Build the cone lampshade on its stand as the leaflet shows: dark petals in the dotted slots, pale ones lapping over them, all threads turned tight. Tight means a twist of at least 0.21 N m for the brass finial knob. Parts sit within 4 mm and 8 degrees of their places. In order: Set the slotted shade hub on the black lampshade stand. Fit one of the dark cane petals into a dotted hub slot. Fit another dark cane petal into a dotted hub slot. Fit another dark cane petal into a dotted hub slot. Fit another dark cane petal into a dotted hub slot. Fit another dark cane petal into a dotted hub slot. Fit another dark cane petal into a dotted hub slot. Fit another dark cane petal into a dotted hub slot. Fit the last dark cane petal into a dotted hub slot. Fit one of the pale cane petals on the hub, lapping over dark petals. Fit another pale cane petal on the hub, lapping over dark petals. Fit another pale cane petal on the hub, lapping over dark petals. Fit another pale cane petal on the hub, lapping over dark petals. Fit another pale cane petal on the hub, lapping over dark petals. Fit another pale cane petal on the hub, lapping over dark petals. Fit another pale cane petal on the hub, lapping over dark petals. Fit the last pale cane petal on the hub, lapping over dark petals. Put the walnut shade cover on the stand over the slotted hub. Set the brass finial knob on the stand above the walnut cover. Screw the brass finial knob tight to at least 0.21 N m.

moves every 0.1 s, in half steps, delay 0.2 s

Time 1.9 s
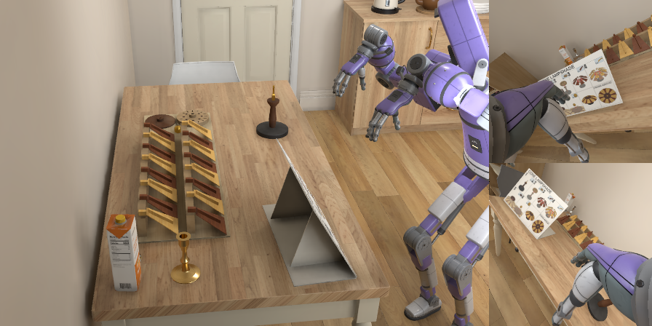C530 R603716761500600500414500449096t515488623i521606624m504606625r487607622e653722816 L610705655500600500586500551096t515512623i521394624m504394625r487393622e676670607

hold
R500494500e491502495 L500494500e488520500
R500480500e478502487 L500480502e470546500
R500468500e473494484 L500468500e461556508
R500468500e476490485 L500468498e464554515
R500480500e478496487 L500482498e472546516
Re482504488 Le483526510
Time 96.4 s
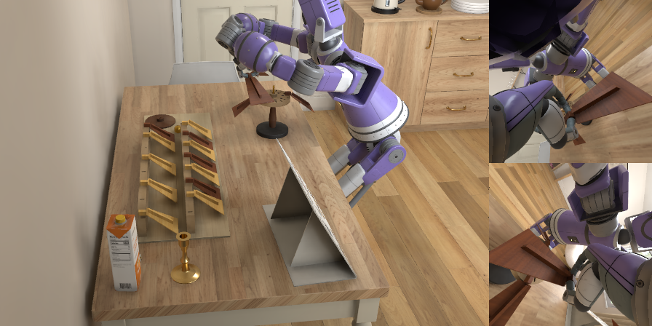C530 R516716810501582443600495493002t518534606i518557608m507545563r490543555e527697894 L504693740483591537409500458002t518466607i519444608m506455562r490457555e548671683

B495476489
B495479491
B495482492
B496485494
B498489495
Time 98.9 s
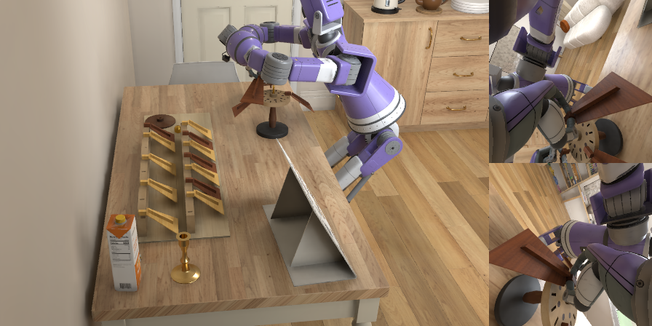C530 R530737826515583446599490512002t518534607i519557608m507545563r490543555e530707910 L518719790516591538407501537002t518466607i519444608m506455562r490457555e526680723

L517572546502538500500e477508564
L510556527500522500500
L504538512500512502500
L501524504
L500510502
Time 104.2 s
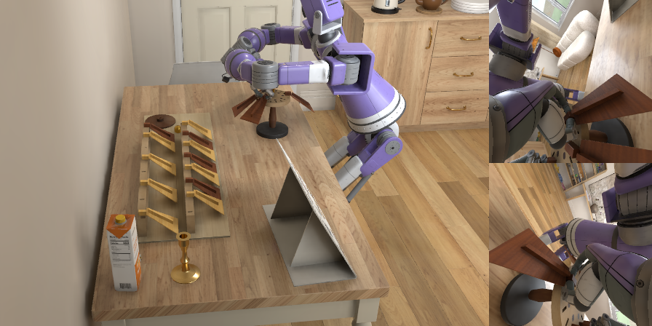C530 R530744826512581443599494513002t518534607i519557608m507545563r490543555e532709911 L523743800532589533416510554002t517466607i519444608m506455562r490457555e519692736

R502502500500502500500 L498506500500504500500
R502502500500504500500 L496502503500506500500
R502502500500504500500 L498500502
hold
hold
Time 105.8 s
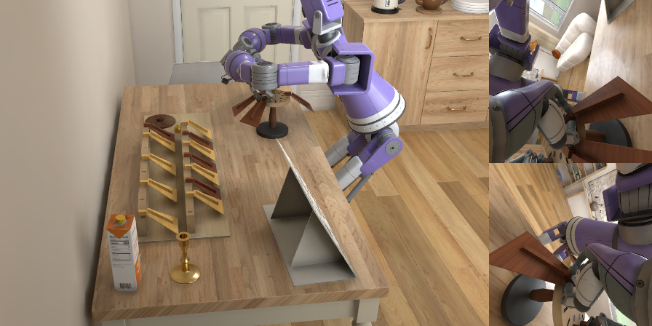C530 R530743826511581443599494511010t518529607i518564608m507544568r490541560e534708912 L523744800533589533418510556011t517472606i518436607m506457568r490458560e519692737

R487424494500508500500r500500503 L461464453502464498500r500501503
R465422467498520500500e476470485 L443482427506444497500r500501502
R443436439498534498500t500501500 L431506413506430499500e543506403
R426470419498546498500 L424520406506424499500t500497499i500502499e550514406
R417500413498550500500 L424524406508424499500t500499500i500501500e551516418
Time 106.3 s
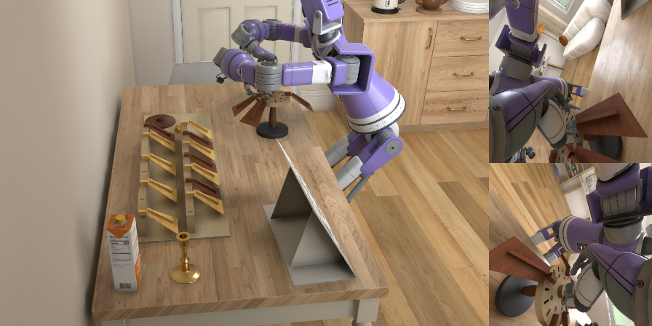C530 R524727823504581441600494500010t517529607i518564608m507543574r490540566e529702909 L512737788521588543405510528010t517471607i518435608m506457574r490460566e526690720

R411514413498552500500 L424526406508422501500t500498499i500502500
R411514415496554501500 L429526411506424503500t501495498i501504499m500500498r500500497
R408512418496554501500 L429526411505424503500t500501500i500500501m500500501r501500500
R406508420496554503500 L427524411505424503500i500499501r500500501
R404512420498556502500 L427526413505424505500
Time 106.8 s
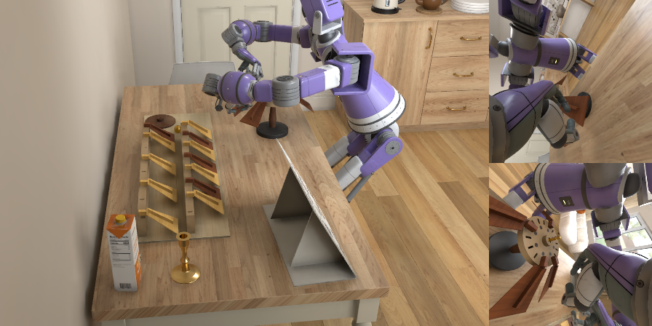C530 R500727800478580445589493454009t517530607i518564608m507543574r490540566e519703897 L490744763485584552410510458004t518467605i518438607m506457573r490460564e540695701

R403518425498556502500 L428524415503424508500
R401530427496556503500 L425526413503424508500
R404544433497554505500 L426526417503426508500
R407560438499552504500e473496435 L424528420501424508500e524504485
R409572442499550504500 L425530424499426508500
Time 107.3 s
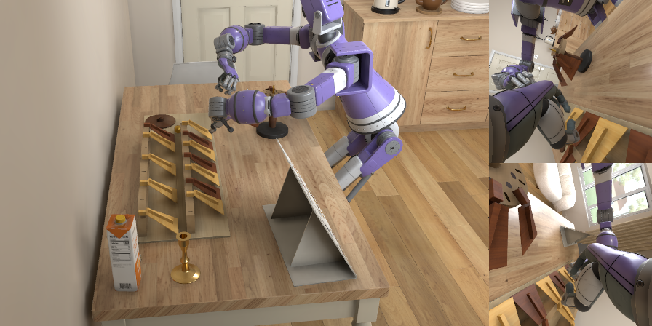C530 R476731782456580459559492420009t517530607i518564608m507543574r490540566e512702885 L471750741453581534453509412008t518470606i518437608m506457574r490460566e550699693

R414580449499546504500 L437532440499442506500
R421586454498540502500 L454534460499460504500
R441580468498526502500 L471526482499480504500
R459568479501516504500 L485518494500492502500
R477546493
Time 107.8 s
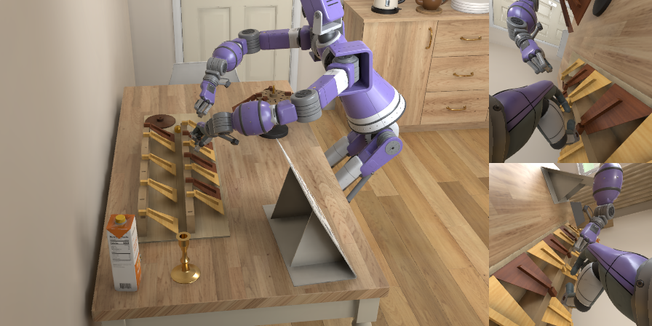C530 R452749768441579481520492402009t517530607i518564608m507543574r490540566e506705866 L453758721438579502508509401008t518470606i518437608m506457574r490460566e552701692

R490530497500504502500 L499502504
R496514501
hold
hold
hold
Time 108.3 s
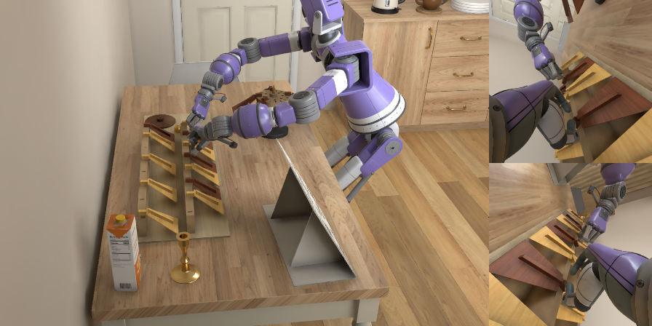C530 R445760765439578486513492401009t517530607i518564608m507543574r490540566e506711859 L451761720438578500512509401008t518470606i518437608m506457574r490460566e551703693

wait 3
R492510497 L492508499498500502500
R483520494502500498500 L484518498
R481524495 L480524501
R483520496t500502500i500497500e499504482 L482520501t500497500i500503500
R490514497t500505500i500495500 L488514500t500495500i500505500
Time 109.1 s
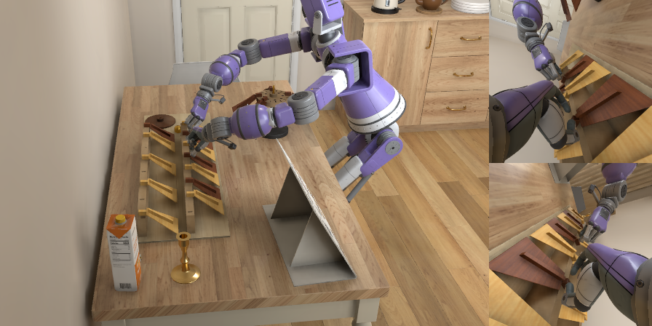C530 R443763764439578486513492401009t517530607i518564608m507543574r490540566e507713855 L449763720437578499511508401008t518470606i518437608m506457574r490460566e548705695

R494506499i500495500 L494508499i500505500
R498504498i501494500 Li501505500
Rt500498500i501494500 Lt500503500i500501499
R500500500t500500498i500497498 Lt500496497i501506496m500499498r500500499
Rt501509494i501492494m500500498r500500498 Lt501488493i502512492m500500497r500500497
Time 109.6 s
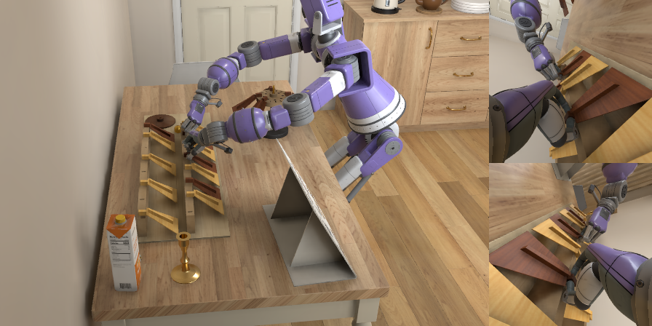C530 R441766764439578486513492401002t517534607i518558609m507543574r490540566e506713853 L447766720437578499511508401002t517466606i518442609m506457574r490460566e547707697

Rt502516491i503487490m500500497r500500497 Lt502483491i503516490m500500497
R500500500t502517491i503485490m500500497 Lt502485491m500500497r500500497
Rt503518490i504483489m500500497r500500497 Lt502483490i504518489m500500497r500500497
Rt502518490m500500497r500500497 Lm500500497
Rm500500497 Lm500500497r500499497
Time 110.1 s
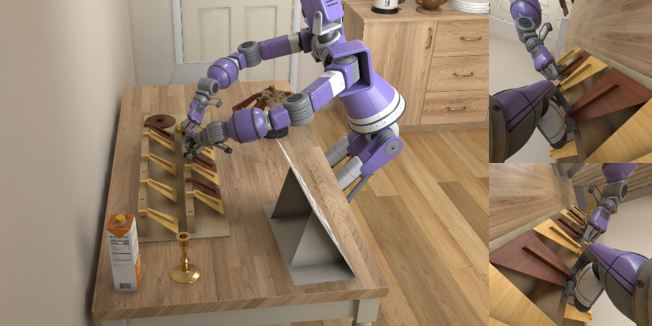C530 R441766764439578486513492401001t518534606i519557608m507543571r490540563e506713853 L447766720437578499511508401001t518465606i519443608m506457570r490460562e547707697

Rm500500497r500501497
Lm500500497r500499497
R500498500m500500497r500501497 L498498500
R500492500499500504500 L500492500501500504500m500500497r500499498
R502482500499500508500 L502482502499500508500
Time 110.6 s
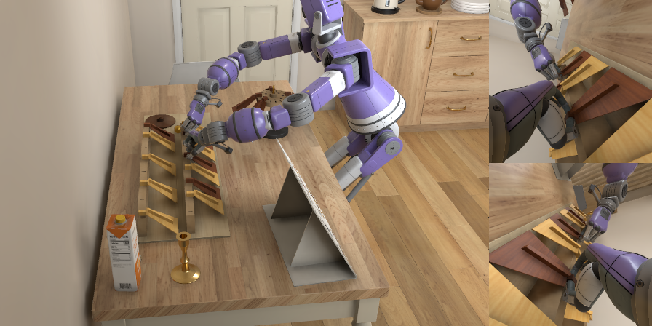C530 R441766764439578486513492401001t517534606i518557608m507544566r490541559e506713853 L447766720437578499511508401001t517465606i518443608m507456566r490459558e547707697

R502476502500500512500m500501498r500501498 L504476501498500512500
R502474502498500514500 L502474500498500514500m500498499r500499499
R502480500498500514500 L502480500500500516500
R498484498498500512500e502496512 L498484500500500514500
R481484497e497480494 L479482497
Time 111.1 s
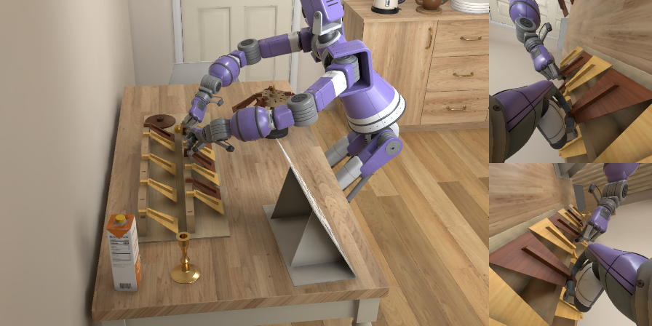C530 R441760764432572485514492401001t517534606i518557608m507544563r490543556e506712857 L447760720430571498511508401002t517465606i518443608m507455563r490457556e551706693

R463476495500498500500 L461474495500500500500
R463464497501500492500 L463466497501500492500
R477450497502500488500 L480454499502500486500
R494430501503496490500 L496432503501502490500
R509412507501492496500 L509414509499504496500
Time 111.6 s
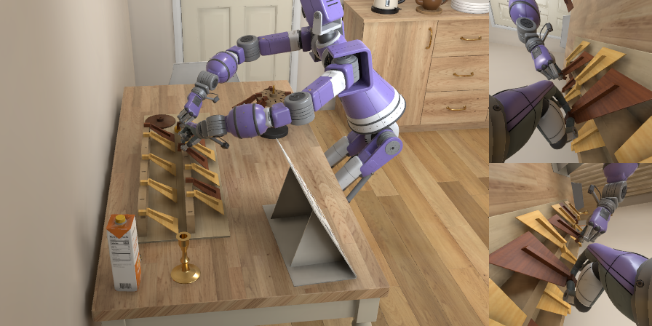C530 R435753763432572485514492401001t517534606i518557608m507545563r490543556e505705853 L440753720429571499510509401002t517465606i518443608m507455563r490457556e545703697

R530404524500476498500 L531410522499514496500
R552408541501458496500 L552416541499526496500
R571434559501440494500 L571444559499534496500
R586460567501428494500 L584472569499540494500e533482479
R593478572503420494500 L593490574501544494500e528488482
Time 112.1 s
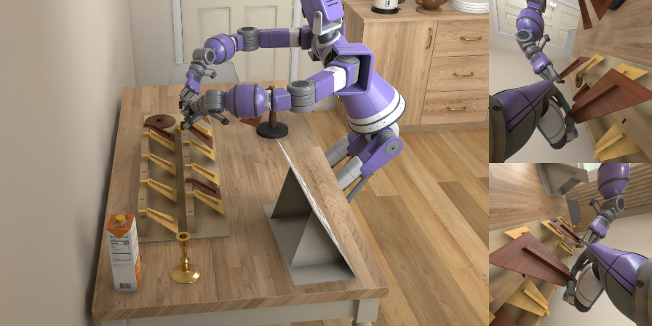C530 R443730769440575472536493407001t517534606i518557608m507545563r490543556e505698865 L448732727433574508497508400002t517465606i518443608m507455563r490457556e551692692

R593488570503420495500 L593498574501546494500
R593494570505420495500 L593502576499546494500
R595496572507418495500 L594500578497548494500
R595500572507418495500 L594502578497548494500
R593504570508420497500 L594502578499546492500
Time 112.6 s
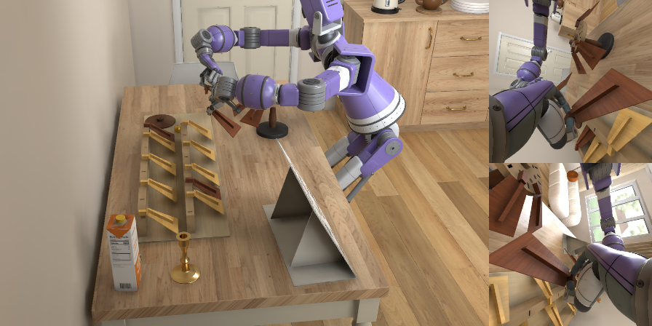C530 R469725787476578443588493454001t517534606i518557608m507545563r490543556e507701874 L474730747445577532459507409002t517465606i518443608m507455563r490457556e556690689

R592504566508420499500 L592502578499546492500
R594504566508418499500e501484504 L592502580497546494500e483492510
R592506564508420499500e502460512 L592502578497546496500e478488515
R594508564508420501500e502444514 L592502580497546496500
R595518561508420503500e506440517 L592502578495546495500
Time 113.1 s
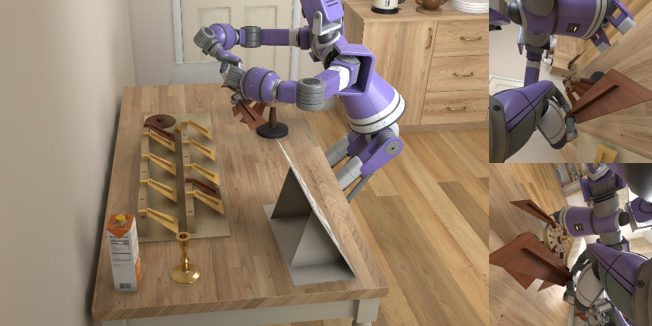C530 R496725805520582446596494526001t517534606i518557608m507545563r490543555e508697876 L499730769466581548425508434002t517465606i518443608m507455563r490457556e554688691

R589528558508426503500e505444509 L592502578495546497500
R567544545506444501500e505460505 L590506578495544497500
R542552528504464499500e502476498 L583514573495542497500
R520544513502482500500e499486492 L565526558498534498500
R505526505e499494496 L543534536498522498500
